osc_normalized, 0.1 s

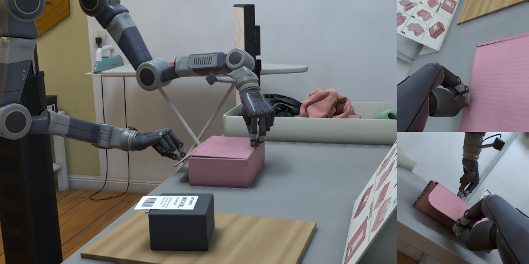R 404 15 795, 71 4 -70, 70 4 71, 0, tips 16 46 122, 24 50 125, 7 48 125, -10 43 56, -22 42 51. L 616 27 850, 0 -1 -100, -62 79 -1, 0, tips 14 -47 123, 23 -52 125, 6 -52 125, -10 -43 56, -22 -42 51. Base. Camera 973 -1471 1225, -32 92 -22, 95 32 -4

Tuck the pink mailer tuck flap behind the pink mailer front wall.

[-0.020, -0.001, 0.004, 0.000, 0.000, 0.000, 1.00, -0.003, -0.043, 0.025, 0.009, 0.020, 0.009, 0.005, 0.026, 0.008, 0.002, 0.005, -0.013, -0.003, 0.006, -0.016, -0.002, -0.002, 0.002, 0.000, 0.000, 0.000, 1.00, 0.000, 0.000, 0.000, 0.000, 0.000, 0.000, 0.000, 0.000, 0.000, 0.000, 0.000, 0.000, 0.000, 0.000, 0.000, 0.000, 0.000, 0.000]
